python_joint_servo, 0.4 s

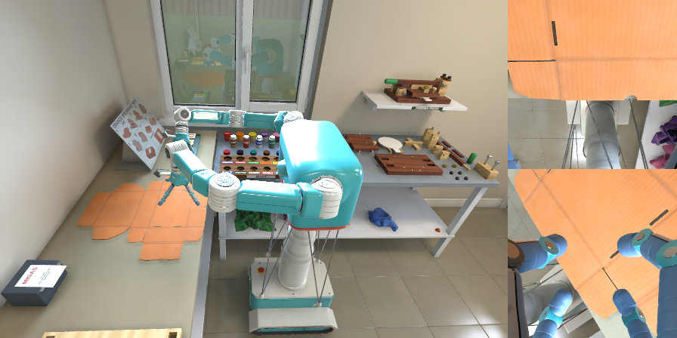R joints 72 44 -43 64 -74 84 -60, 592 -173 161, 0 64 -76, 0 -76 -64, 55, tips 0 -34 123, 34 0 123, 0 34 123, -34 0 123. L joints 96 24 -74 62 -86 91 12, 550 47 135, 1 0 -100, 71 -70 0, 126, tips 0 105 99, 102 0 103, 0 -102 103, -102 0 103. Torso joints 363. Base. Camera 331 896 877, -7 -81 -58, -100 5 5
right.servo_j([1.253, 0.773, -0.758, 1.115, -1.293, 1.462, -1.042])
right.gripper.move(0.055)
right.move_thumb(0.000, -0.034, 0.123)
right.move_index(0.034, 0.000, 0.123)
right.move_middle(0.000, 0.034, 0.123)
right.move_ring(-0.034, 0.000, 0.123)
left.servo_j([1.675, 0.416, -1.300, 1.075, -1.501, 1.585, 0.217])
left.gripper.move(0.126)
left.move_thumb(0.000, 0.105, 0.099)
left.move_index(0.102, 0.000, 0.103)
left.move_middle(0.000, -0.102, 0.103)
left.move_ring(-0.102, 0.000, 0.103)
torso.move(0.363)
base.move(0.000, 0.000, 0.000)

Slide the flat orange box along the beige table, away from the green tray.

right.servo_j([1.254, 0.773, -0.757, 1.114, -1.292, 1.463, -1.042])
left.servo_j([1.562, 0.384, -1.355, 1.026, -1.568, 1.471, 0.168])
left.move_thumb(0.000, 0.105, 0.100)
left.move_index(0.105, 0.000, 0.099)
left.move_middle(0.000, -0.105, 0.099)
left.move_ring(-0.105, 0.000, 0.099)
